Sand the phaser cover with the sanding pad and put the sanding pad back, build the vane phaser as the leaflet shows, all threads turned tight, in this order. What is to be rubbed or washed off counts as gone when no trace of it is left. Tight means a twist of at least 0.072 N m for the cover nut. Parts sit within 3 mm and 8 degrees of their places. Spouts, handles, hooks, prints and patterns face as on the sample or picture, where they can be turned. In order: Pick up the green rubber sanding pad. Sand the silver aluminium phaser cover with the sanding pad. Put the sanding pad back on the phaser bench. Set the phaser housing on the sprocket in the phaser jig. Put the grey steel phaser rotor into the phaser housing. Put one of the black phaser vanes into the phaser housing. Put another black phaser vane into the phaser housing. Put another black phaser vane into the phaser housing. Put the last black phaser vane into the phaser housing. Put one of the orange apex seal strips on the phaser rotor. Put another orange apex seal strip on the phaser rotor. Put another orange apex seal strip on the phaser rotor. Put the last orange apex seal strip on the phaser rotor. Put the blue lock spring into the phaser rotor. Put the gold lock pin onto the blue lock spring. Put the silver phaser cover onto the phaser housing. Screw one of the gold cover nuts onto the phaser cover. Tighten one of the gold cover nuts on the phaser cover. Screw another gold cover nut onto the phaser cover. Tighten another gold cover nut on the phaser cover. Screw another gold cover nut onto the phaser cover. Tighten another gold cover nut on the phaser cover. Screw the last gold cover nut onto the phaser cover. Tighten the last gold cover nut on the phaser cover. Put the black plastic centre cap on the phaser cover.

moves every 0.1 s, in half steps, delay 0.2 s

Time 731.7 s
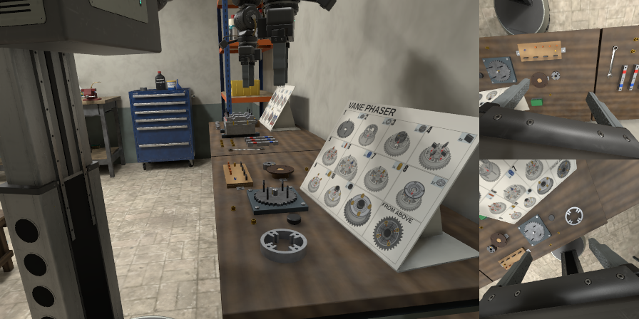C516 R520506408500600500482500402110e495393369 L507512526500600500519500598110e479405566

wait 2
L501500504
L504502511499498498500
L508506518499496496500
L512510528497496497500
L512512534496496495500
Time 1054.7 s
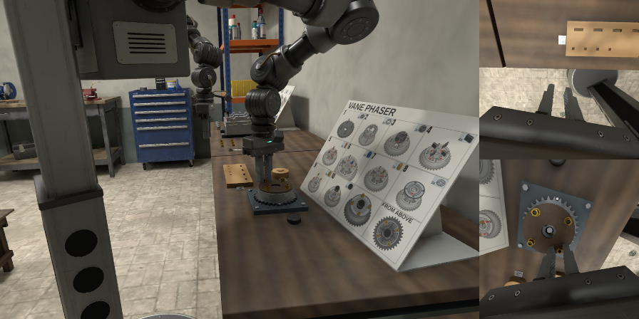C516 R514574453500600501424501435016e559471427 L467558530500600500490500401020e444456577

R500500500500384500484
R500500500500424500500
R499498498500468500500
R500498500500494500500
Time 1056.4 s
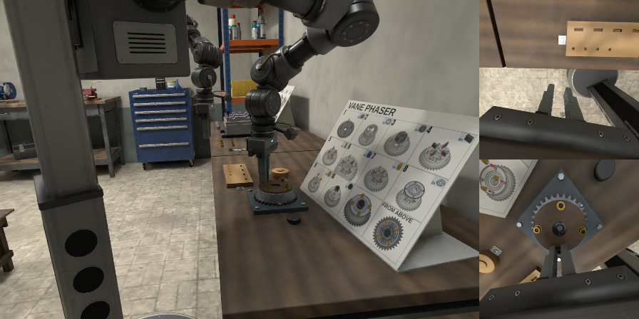C516 R514575453500600500449500414009e559473426 L467558530500600500490500401020e444456577

R500498500500628500500
R500498500500626500500
R500498500500628500500
R500498500500628500500
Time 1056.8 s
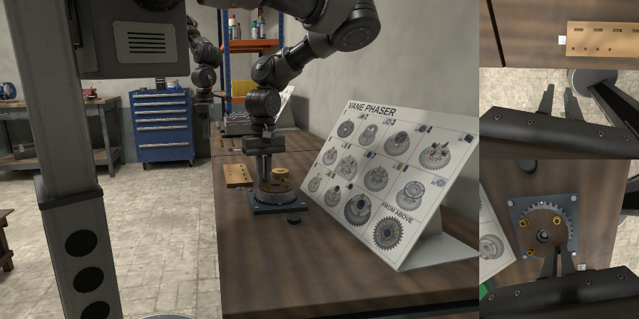C516 R514575453500600500401500484009e559476424 L467558530500600500490500400020e444456577

R500498500500628500500e500508494
R500498500500628500500
R502498499499628498500
R502498499499626498500
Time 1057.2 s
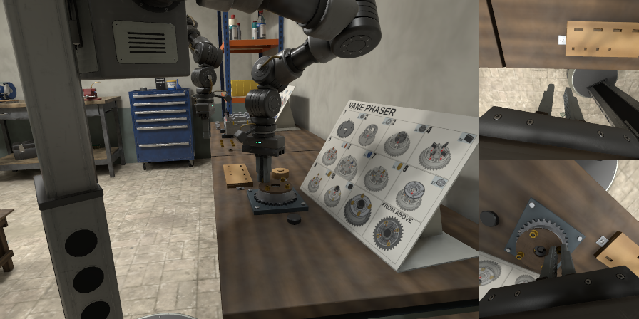C516 R514575453500600500426500567009e559479422 L467558530500600500490500400020e444456577

R502498499500628500500e500508494
R502498499500626500500
R502498499500628500500e499488509
R502498499500628500500
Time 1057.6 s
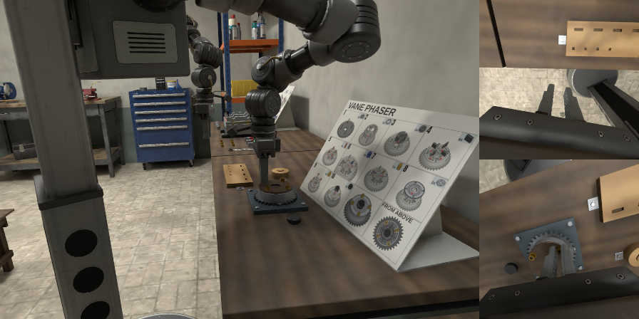C516 R514575453500600500505500600009e559481420 L467558530500600500490500400020e444456577

R502498499500626500500e499496503
R502498499499628498500
R500498500500628500500
R500498500500628500500e500490506
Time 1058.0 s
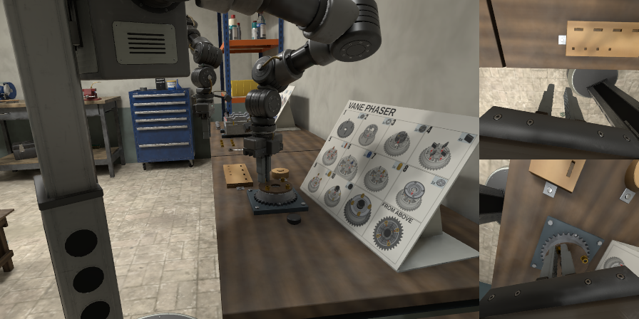C516 R514575453500600500581500559009e559481420 L467558530500600500490500401020e444456577

R500498500500626500500
R500498500500616500510e501496502
R500498500500576500507
R500498500500532500500
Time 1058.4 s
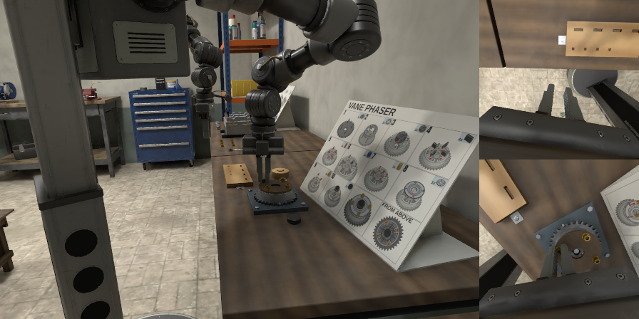C516 R514575453500600500596500473009e559481421 L467558530500600500490500400020e444456577

hold
R499498498500492500500
R499500498500452500500
R500500500500408500500
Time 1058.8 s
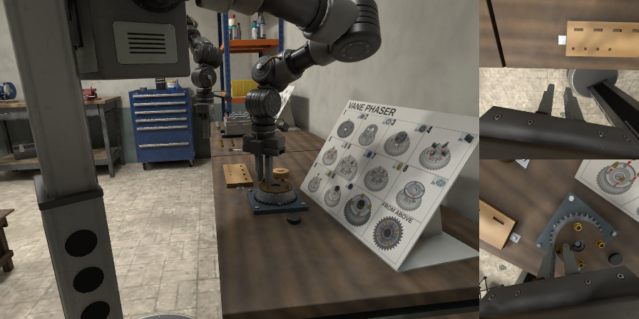C516 R514575453500600500582500443016e559481420 L467558530500600500490500401020e444456577

R498500501500382500500e499486511
R500500500500374500500
R500500500500374500500
R499500498500374500500e498486511
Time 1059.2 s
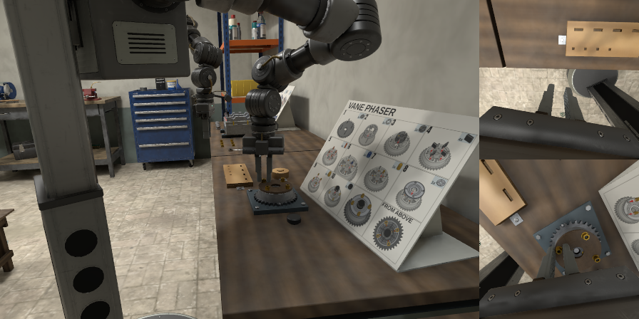C516 R514575453500600500600500491016e559480421 L467558530500600500490500400020e444456577

R500498500500376500500
R500498500500374500500
R500500500500374500500
R500500500500376500500e496484514
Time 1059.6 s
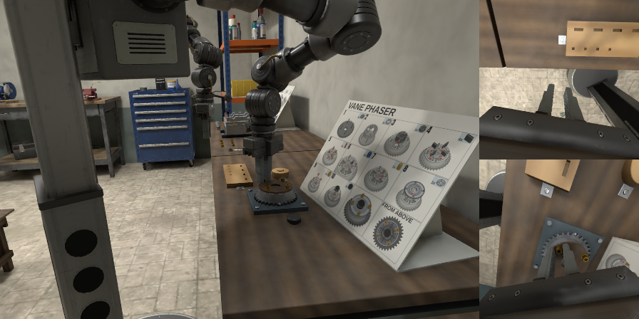C516 R514575453500600500570500571016e559477423 L467558530500600500490500400020e444456577

R500500500500374500500
R500500500500376500500
R499500498500376500500
R500498500500376500500e498482513
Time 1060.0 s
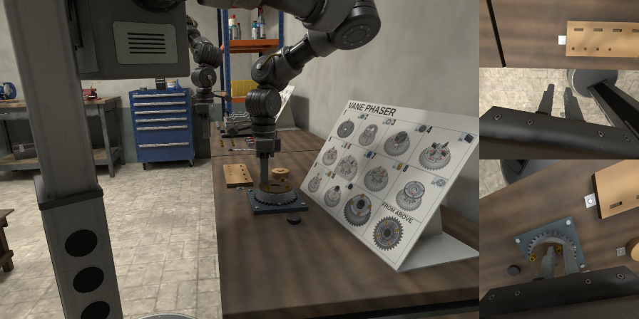C516 R514574453500600500490500599016e559474425 L467558530500600500490500401020e444456577

R500498500500376500500
R500500500500374500500
R500500500500376500500e501506496
R500500500500376500500
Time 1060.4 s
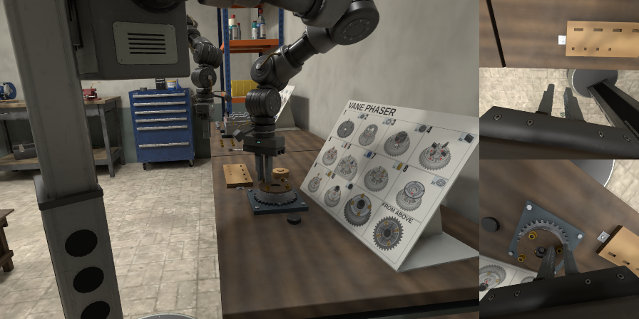C516 R514574453500600500417500556016e559471427 L467558530500600500490500401020e444456577

R501500497500376500500
R500500500500376500500
R500500500500376500500e504504492
R500500500500376500500
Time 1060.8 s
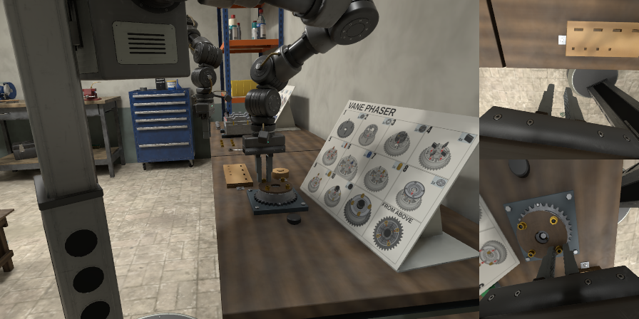C516 R514575453500600500404500473016e559471428 L467558530500600500490500401020e444456577

R499500498500376500500
R500500500500384500484
R500500500500424500500
R500500500500468500500
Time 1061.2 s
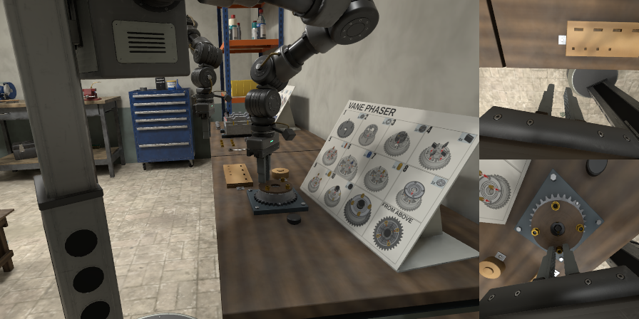C516 R514575453500600500459501409016e559471427 L467558530500600500490500400020e444456577

hold
hold
hold
hold
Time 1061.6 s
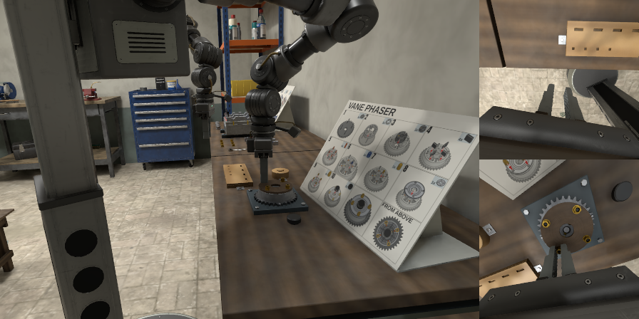C516 R514575453500600500492500400009e558470428 L467558530500600500490500401020e444456577

hold
R498500501
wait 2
R498502501500548500500
R498502501501596502500
R498502501501622502500
R498502501500624500500e502512493
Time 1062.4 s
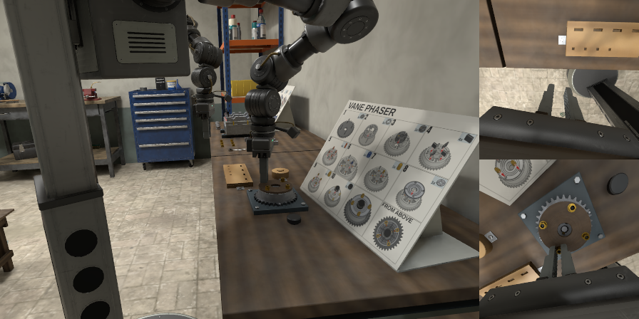C516 R514575452501600500471500404009e558471428 L467558530500600500490500401020e444456577

R498502501500624500500
R498502501500622500500
R499502503500622500500
R499502503502626499500
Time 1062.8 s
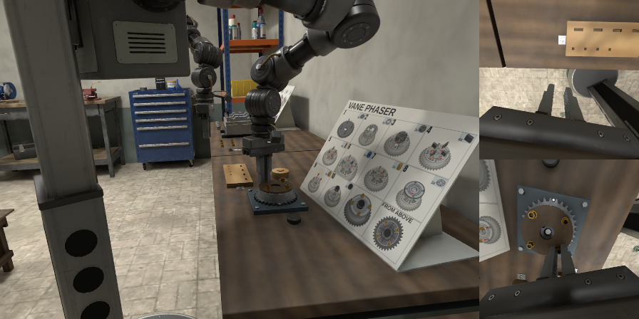C516 R514575452500600500409500459009e559473426 L467558530500600500490500401020e444456577

R501502502502626499500e501512491
R501502502502624499500
R501502502500624500500
R501502502500624500500
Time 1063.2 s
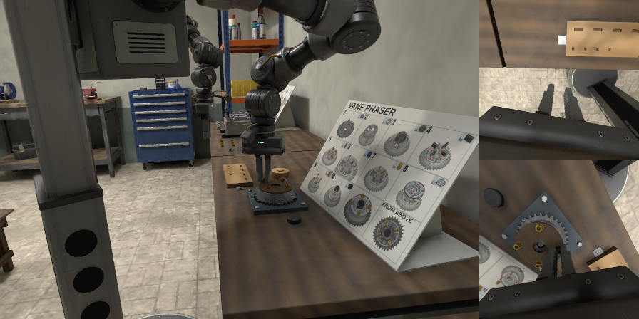C516 R514575452500600500409500542009e559477423 L467558530500600500490500400020e444456577

R501502502500622500500e501512491
R501502502502624499500
R503502501502624499500
R502502499500624500500
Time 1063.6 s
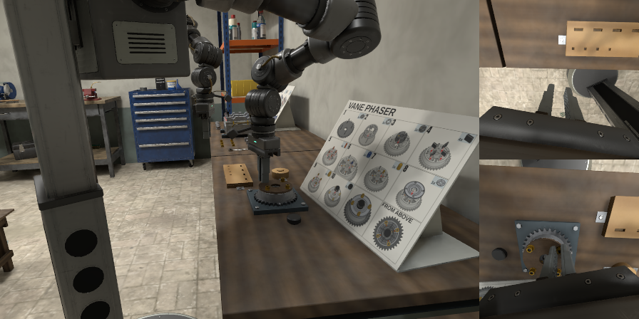C516 R514575452500600500473500596009e559479422 L467558530500600500490500401020e444456577

R502502499500624500500e498510494
R502502499500622500500e501496502
R502502499500622500500e501488508
R502502499500624500500
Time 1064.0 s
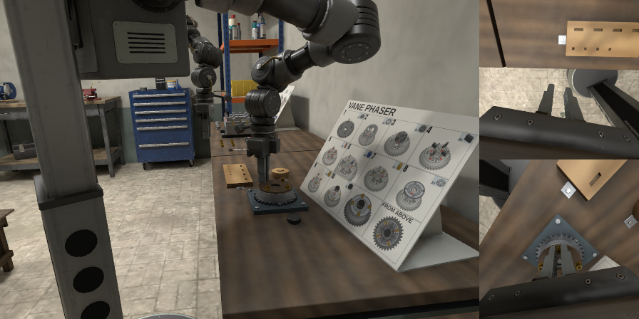C516 R514575453500600500556500583009e559482420 L467558530500600500490500400020e444456577

R502502499500624500500
R499502498500622500500e498512494
R499502498500622500500
R499502498500614500510
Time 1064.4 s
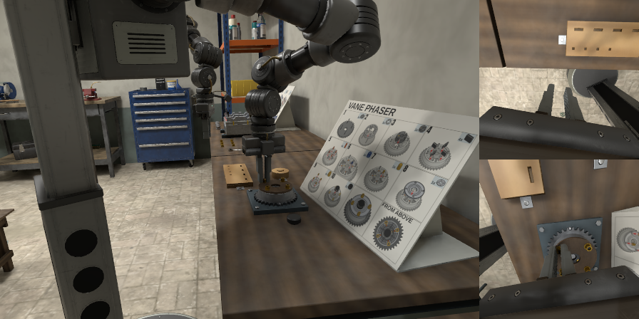C516 R514575453500600500599500511009e559482420 L467558530500600500490500401020e444456577

R499502498500574500507
R499502498500532500500
hold
hold
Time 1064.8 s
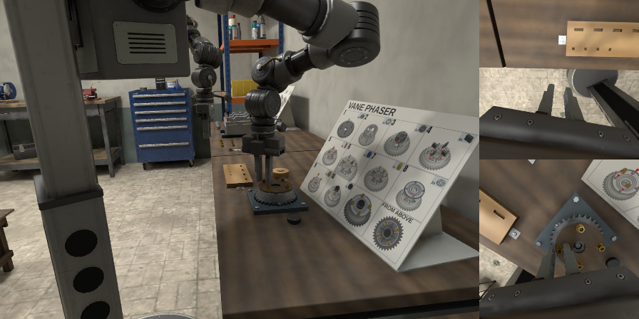C516 R514575453500600500586500449019e559484419 L467558530500600500490500400020e444456577

hold
R500498500500492500500
R500498500500452500500
R500500500500406500500e501486508
R500500500500382500500
